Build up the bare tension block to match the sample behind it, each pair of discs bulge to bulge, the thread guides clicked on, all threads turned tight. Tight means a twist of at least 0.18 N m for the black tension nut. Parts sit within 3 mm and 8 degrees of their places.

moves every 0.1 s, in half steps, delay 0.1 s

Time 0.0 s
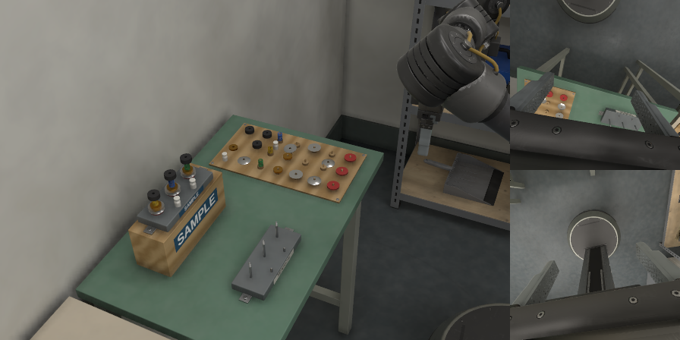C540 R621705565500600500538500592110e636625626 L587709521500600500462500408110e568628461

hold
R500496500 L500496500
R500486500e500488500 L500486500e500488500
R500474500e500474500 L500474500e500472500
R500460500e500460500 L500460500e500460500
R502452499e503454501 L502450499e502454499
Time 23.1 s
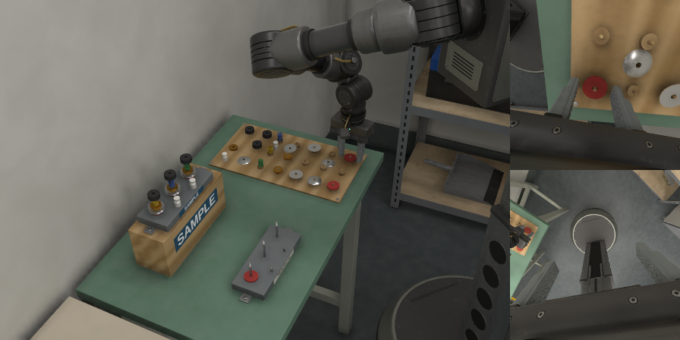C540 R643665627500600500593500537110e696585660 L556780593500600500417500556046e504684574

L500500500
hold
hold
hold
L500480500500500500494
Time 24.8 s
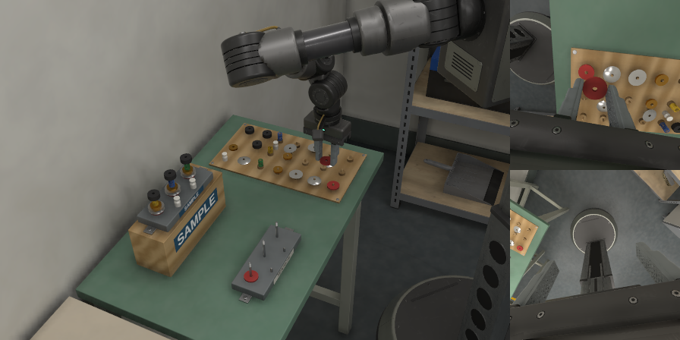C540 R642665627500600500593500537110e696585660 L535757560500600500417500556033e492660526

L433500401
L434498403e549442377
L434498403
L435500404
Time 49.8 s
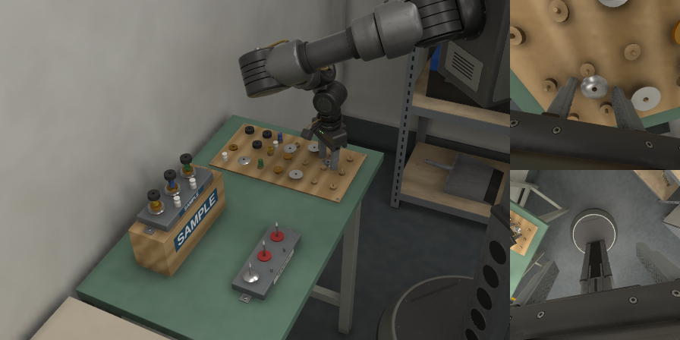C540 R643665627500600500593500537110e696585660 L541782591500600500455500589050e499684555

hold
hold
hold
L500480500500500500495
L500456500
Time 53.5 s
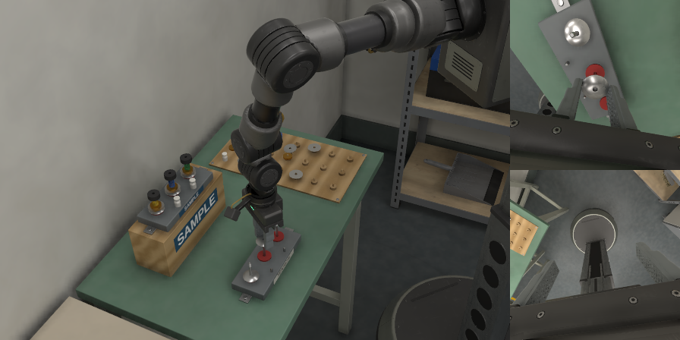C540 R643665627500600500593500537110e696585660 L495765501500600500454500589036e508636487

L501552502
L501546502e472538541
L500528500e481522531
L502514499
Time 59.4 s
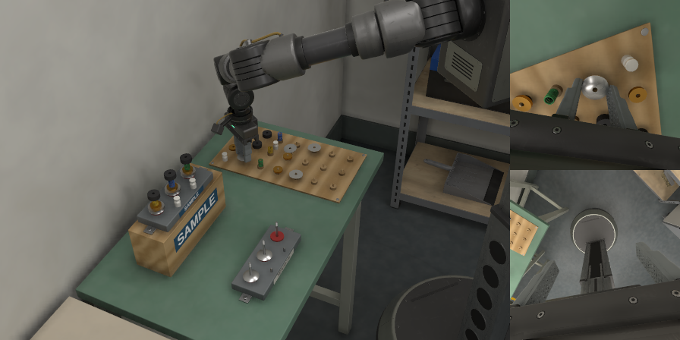C540 R642665627500600500593500537110e696585660 L481778597500600500449500586036e494675548

L511410456
L521430425
L527454400
L528474393
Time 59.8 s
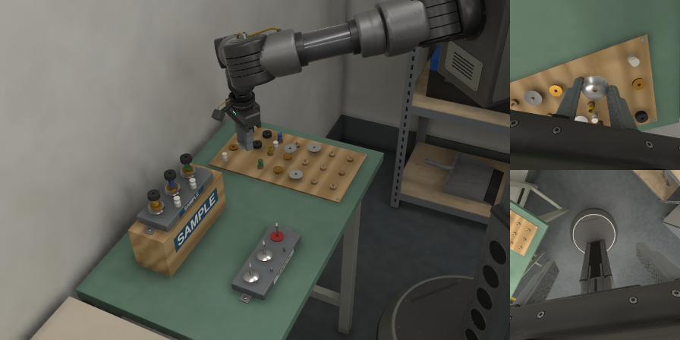C540 R643665627500600500593500537110e696585660 L483761587499600500449499586036e492665536

L528490388
L530496387
L530498387
L530498387
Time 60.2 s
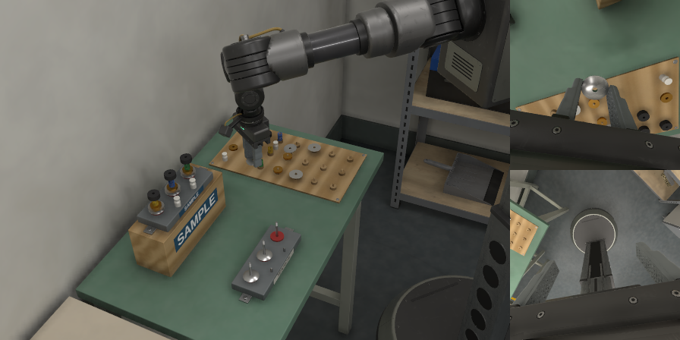C540 R642665627500600500593500537110e696585660 L489759565500600500449500586036e494656517

L530500387
L529500386e528446430
L529502386
L529504390
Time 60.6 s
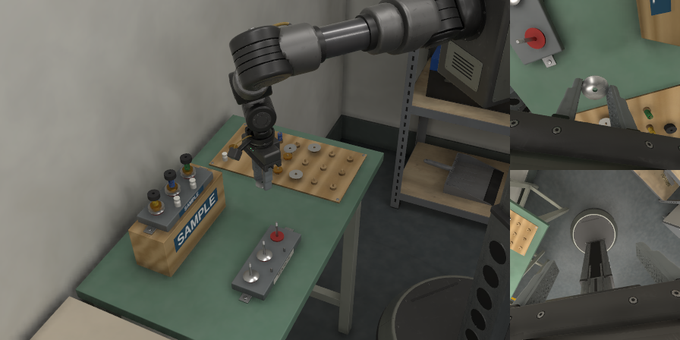C540 R642665627500600500593500537110e696585660 L495759542500600500449500586036e498645502

L529508390
L527510395
L521516420
L515518445
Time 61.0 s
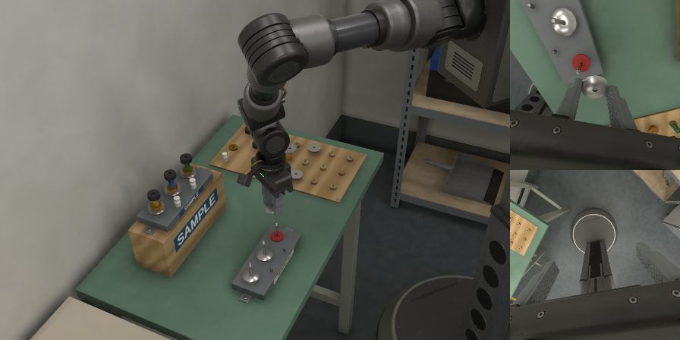C540 R643665627500600500593500537110e696585660 L501760521500600500449500586036e504636493

L506514475
hold
hold
hold
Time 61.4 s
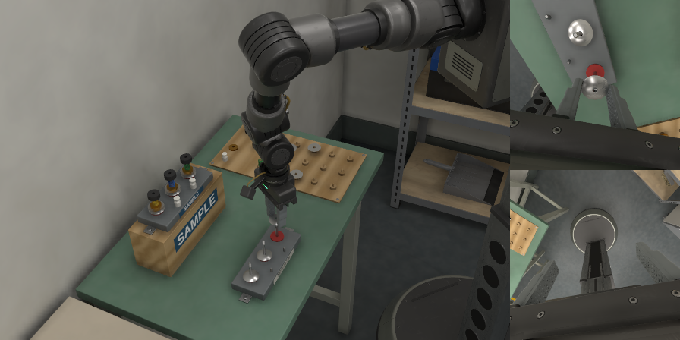C540 R642665627500600500593500537110e696585660 L502763516500600500449500586036e505635492

hold
hold
L501506502
L501512502
L500518500
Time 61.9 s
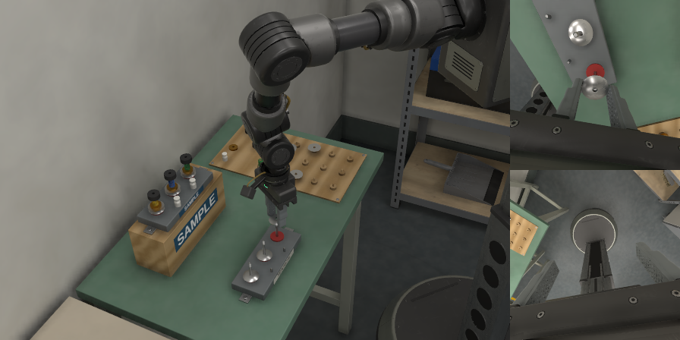C540 R643665627500600500593500537110e696585660 L502763516500600500449500586036e504635493

L500520500
L500538500
L500554500
L500554500
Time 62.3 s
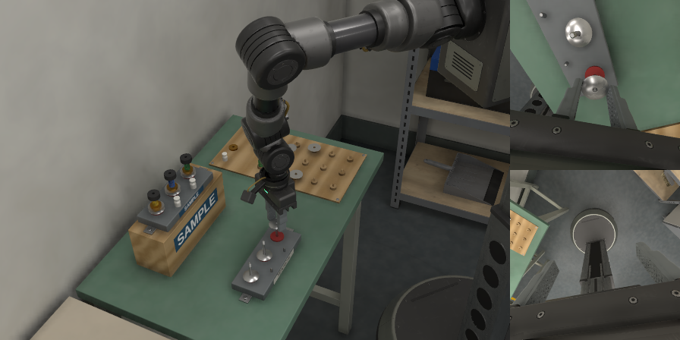C540 R642665627500600500593500537110e696585660 L502767516500600500449500586036e502639495

L501540502
L500520500
L502508499
hold
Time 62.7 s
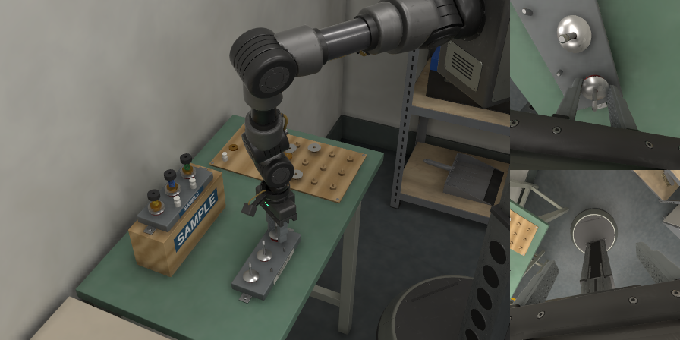C540 R642665627500600500593500537110e696585660 L502777516500600500449500586036e499646500

hold
hold
L501500502500500500510
hold
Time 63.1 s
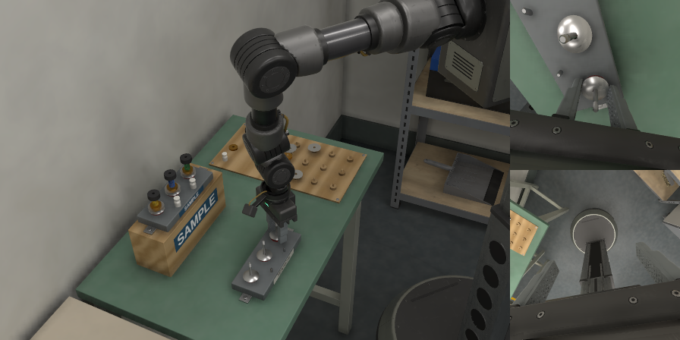C540 R643665627500600500593500537110e696585660 L502777516500600500449500586036e499646500

L500498500
hold
hold
hold
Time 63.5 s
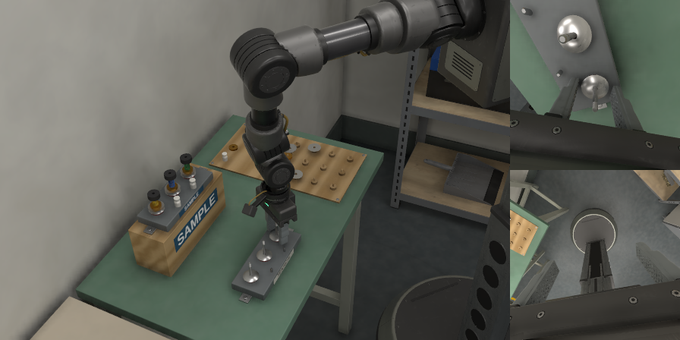C540 R642665627500600500593500537110e696585660 L502777516500600500449500586046e499646500

L500490500
L500468500
L502438504e522450461
L503410507e534436449
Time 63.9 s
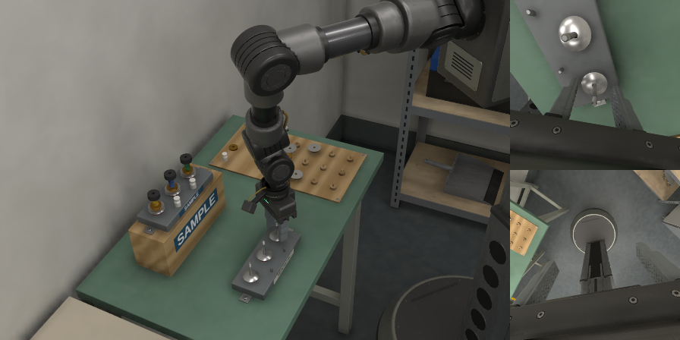C540 R642665627500600500593500537110e696585660 L502773516500600500449500586046e500644499

L509412535e528448461
L520442574
L528472610499500498504
L528492619499500498500
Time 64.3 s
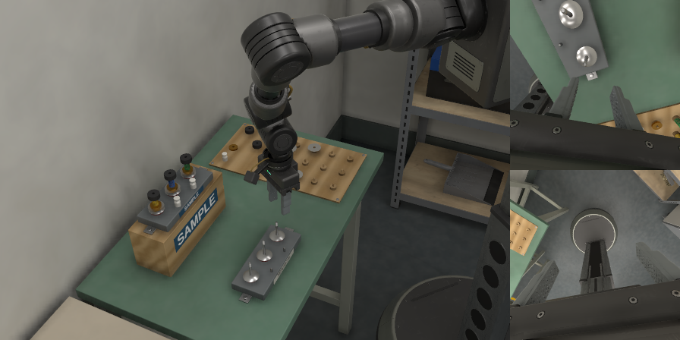C540 R643665627500600500593500537110e696585660 L504758523499600500449499586046e505635492

L527498622
L529502618500502500500
L534506619
L531512618500502500500
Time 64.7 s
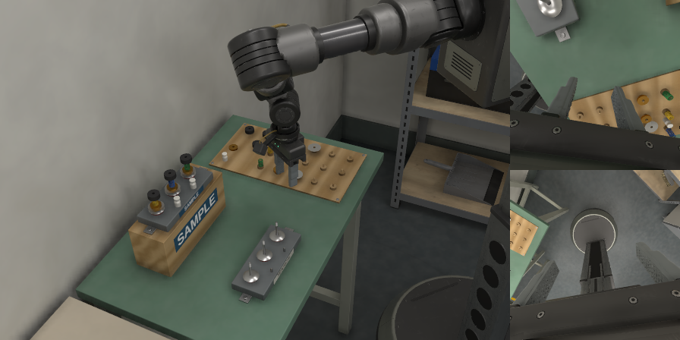C540 R642665627500600500593500537110e696585660 L511758550500600500450500586050e498646503

L528526615
L526546607
L521558580
L513558547
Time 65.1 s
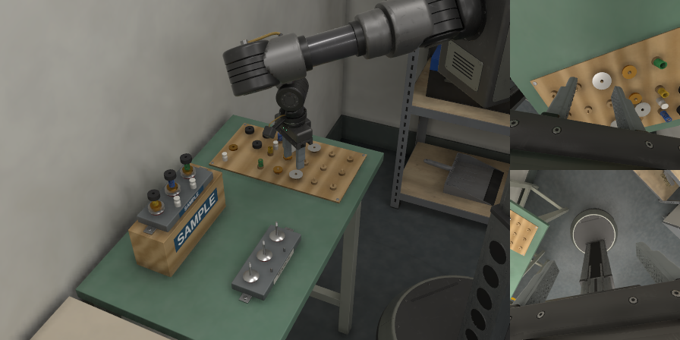C540 R643665627500600500593500537110e696585660 L516764572500600500450500587050e493662523

L506542517
L503520501
hold
hold
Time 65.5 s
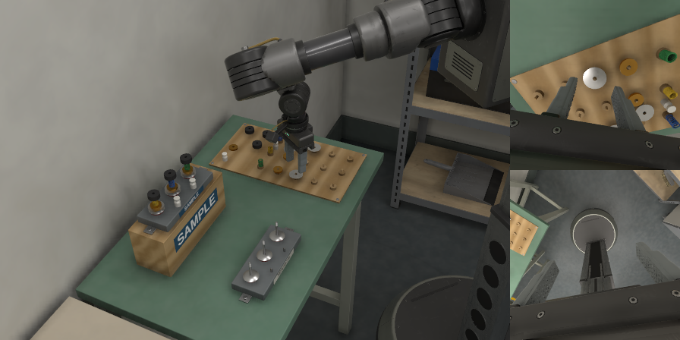C540 R642665627500600500593500537110e696585660 L517771576500600500450500587050e493669530

hold
L500510500
L499522498e500504509
L498532496
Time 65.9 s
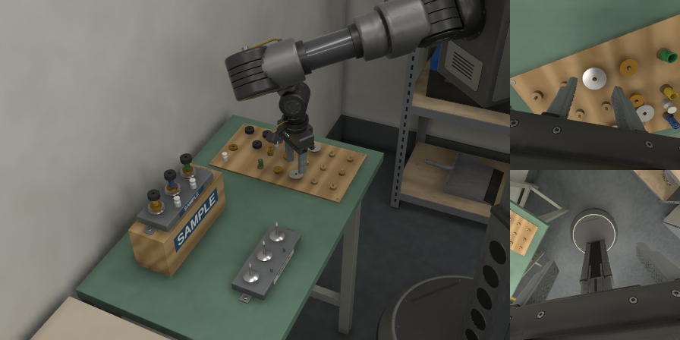C540 R643665627500600500593500537110e696585660 L517772576500600500450500587050e493669530

L499534498
L502528499
L501520502
hold
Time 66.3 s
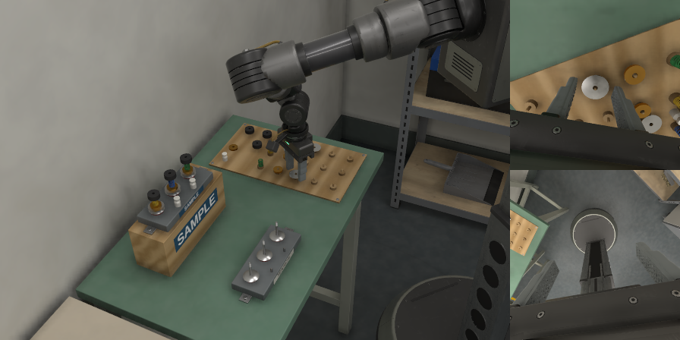C540 R642665627500600500593500537110e696585660 L517779576500600500450500587050e494672532

hold
hold
L502500499500500500482
hold
L501500502
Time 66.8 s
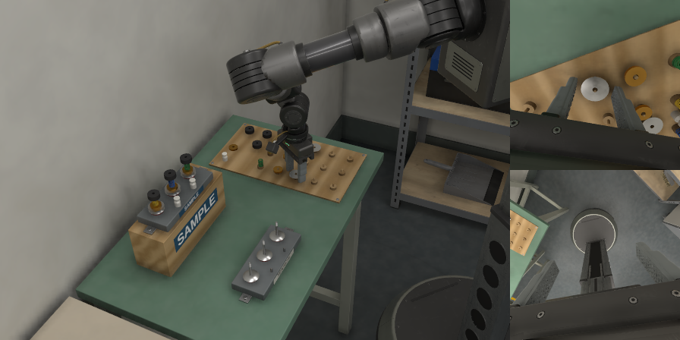C540 R643665627500600500593500537110e696585660 L517779576500600500450500587044e494673532

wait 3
L500500500500500500495
hold
hold
L502480499
L501458497
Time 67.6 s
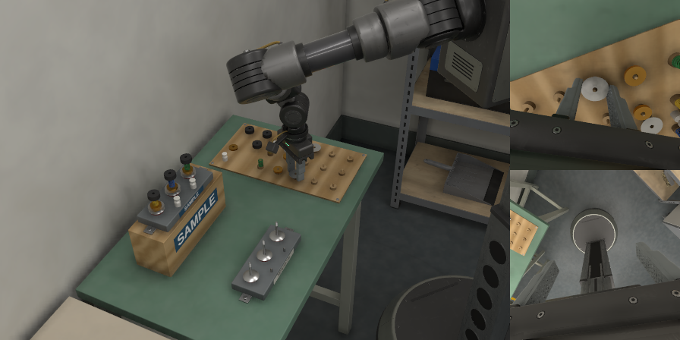C540 R642665627500600500593500537110e696585660 L517780576500600500450500587036e494673533

L498430490
L492414477
L481420449
L473442420
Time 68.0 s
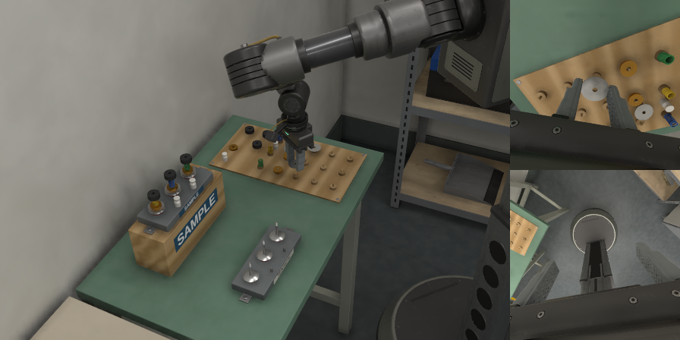C540 R642665627500600500593500537110e696585660 L517770575500600500450500587036e493666528

L465466399
L465482393
L462492392
L462496392
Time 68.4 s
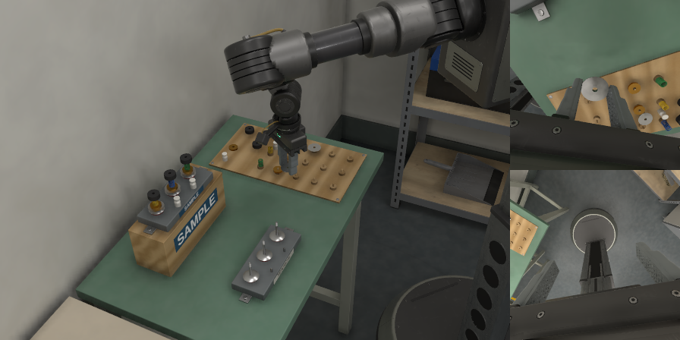C540 R643665627500600500593500537110e696585660 L511759559500600500450500587036e495652510

L462498392
L464500391
L463500389e531450451
L463500389e530456456
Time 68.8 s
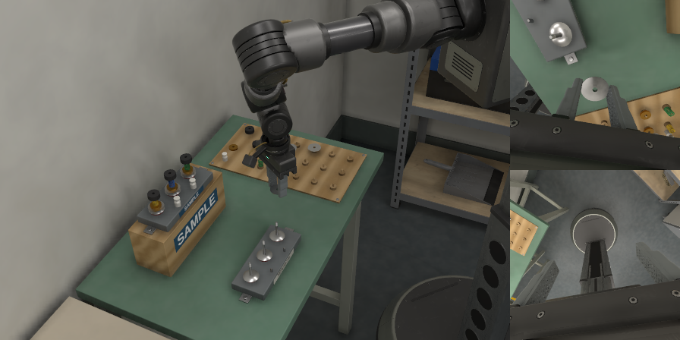C540 R643665627500600500593500537110e696585660 L503759535500600500450501587036e501639498

L465498393
L464500391
L463500394
L462504392
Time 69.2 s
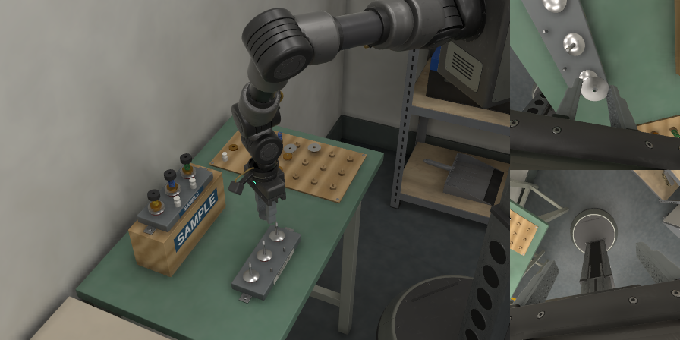C540 R642665627500600500593500537110e696585660 L496759513501600500450500587036e507632490

L464508396
L467512403
L474516424e499520494
L484520450
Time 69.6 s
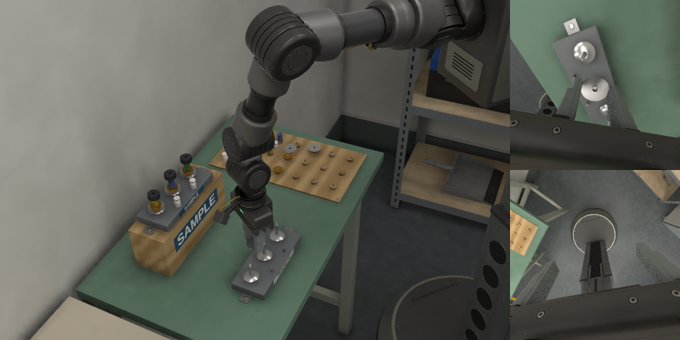C540 R643665627500600500593500537110e696585660 L489760492501600500450500587036e508630488

L491516480
L498506495
hold
L502498499
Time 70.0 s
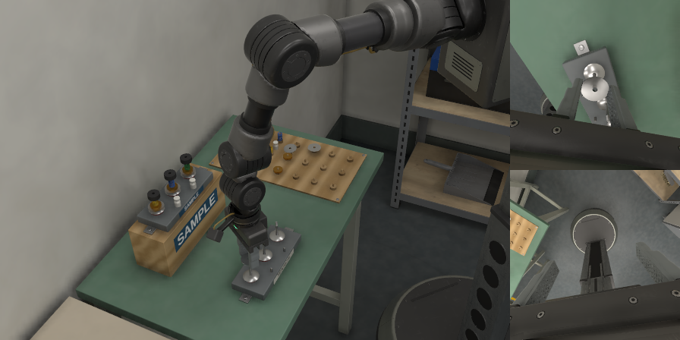C540 R642665627500600500593500537110e696585660 L486763485500600500450500587036e507634488

hold
hold
hold
hold
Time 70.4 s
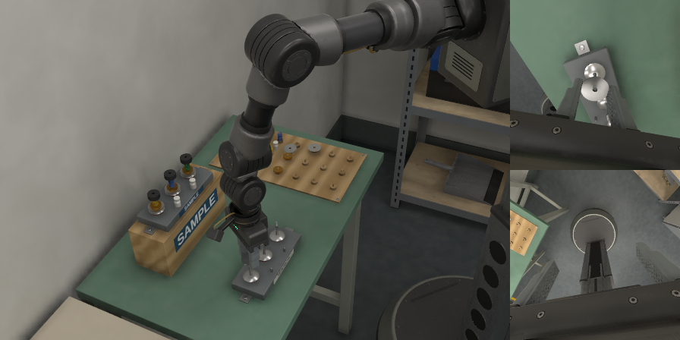C540 R643665627500600500593500537110e696585660 L486763485500600500450500587036e507633488

L502500499
hold
hold
hold
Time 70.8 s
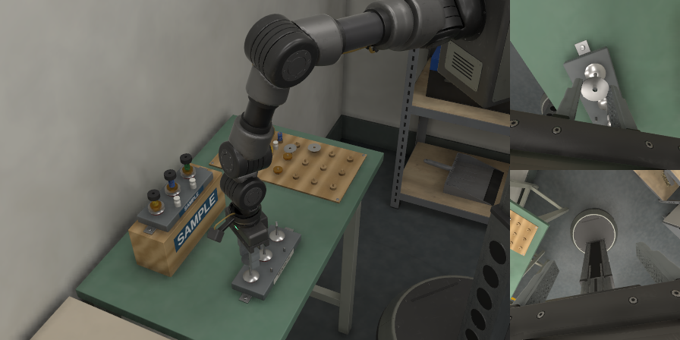C540 R643665627500600500593500537110e696585660 L486763485500600500450500587036e508634488

L500506500
L500510500
L501514502
L501518502
L501532502
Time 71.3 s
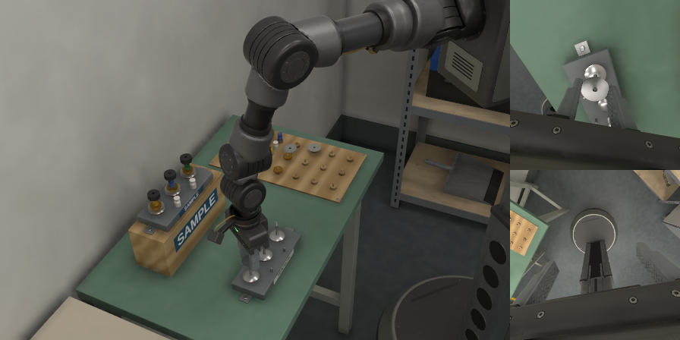C540 R642665627500600500593500537110e696585660 L486765485500600500450500587036e507635489

L501546497
L500546500e476540535
L501536497e477534537
L502520499e486518526
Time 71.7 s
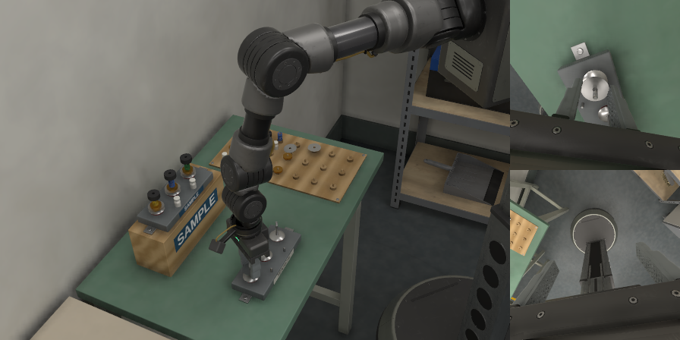C540 R643665627500600500593500537110e696585660 L486773485501600500450500587036e503642494

hold
hold
hold
L500498500
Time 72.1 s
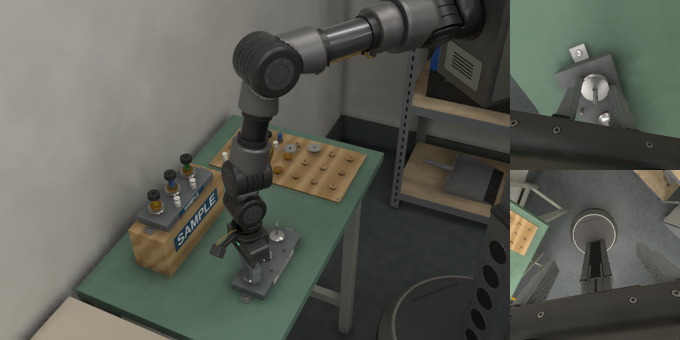C540 R642665627500600500593500537110e696585660 L486775485500600500450500587036e501645497

hold
hold
L501500502500500500510
hold
L500500500
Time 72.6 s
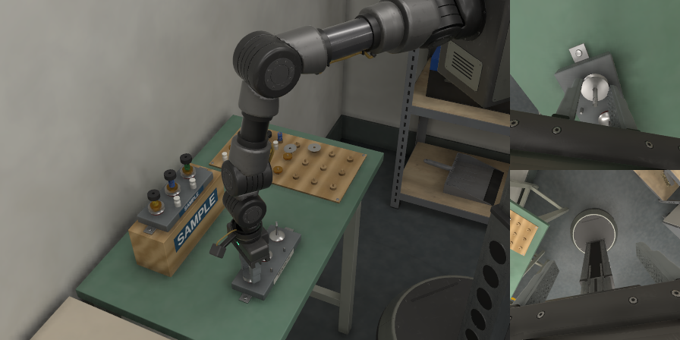C540 R642665627500600500593500537110e696585660 L486775485500600500450500587036e501645497

hold
L502490499
L502470499
L502444504e517442479
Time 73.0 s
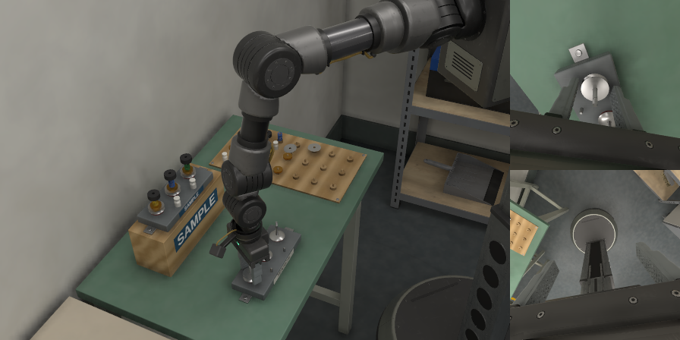C540 R642665627500600500593500537110e696585660 L486775485500600500450500587046e501644496

L504418509e525422473
L513420534
L528444571
L539474601502500499504
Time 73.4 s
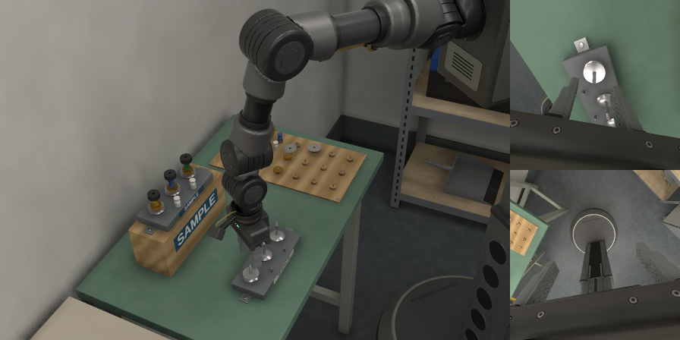C540 R642665627500600500593500537110e696585660 L487761487500600500450500587046e506631491

L541490609
L541498609500498500500
L542500608
L544500607
